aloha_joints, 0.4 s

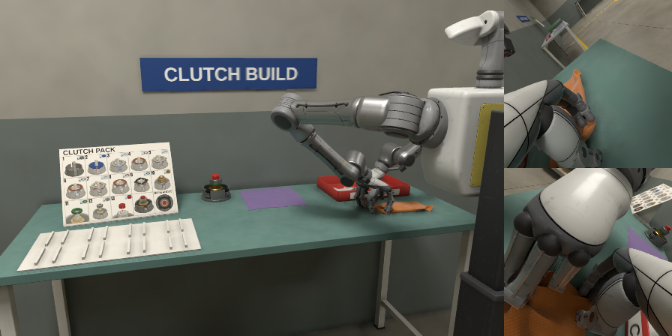R joints 83 34 -108 107 69 -20 10, 528 54 16, 0 -2 -100, 0 100 -2, 22, tips 15 30 133, 25 68 135, 7 69 134, -11 43 69. L joints 79 52 -121 123 13 -11 49, 441 53 22, 4 -7 -100, 0 100 -7, 42, tips 14 -22 134, 25 -80 135, 7 -80 136, -11 -43 71. Torso joints 811. Base. Camera -843 885 564, 94 -23 -25, -24 -97 0
[1.381, 0.912, -2.114, 2.138, 0.226, -0.183, 0.854, 0.41, 0.014, -0.022, 0.134, 0.025, -0.080, 0.135, 0.007, -0.080, 0.136, -0.011, -0.043, 0.071, 1.454, 0.593, -1.892, 1.869, 1.209, -0.351, 0.170, 0.21, 0.015, 0.030, 0.133, 0.025, 0.068, 0.135, 0.007, 0.069, 0.134, -0.011, 0.043, 0.069, 0.811, 0.000, 0.000, 0.000]

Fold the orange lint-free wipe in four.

[1.367, 0.904, -2.108, 2.127, 0.223, -0.186, 0.851, 0.41, 0.014, -0.022, 0.134, 0.026, -0.080, 0.136, 0.006, -0.080, 0.136, -0.011, -0.043, 0.071, 1.448, 0.600, -1.894, 1.872, 1.207, -0.344, 0.165, 0.09, 0.016, 0.040, 0.132, 0.025, 0.064, 0.134, 0.007, 0.065, 0.134, -0.011, 0.043, 0.065, 0.811, 0.000, 0.000, 0.000]
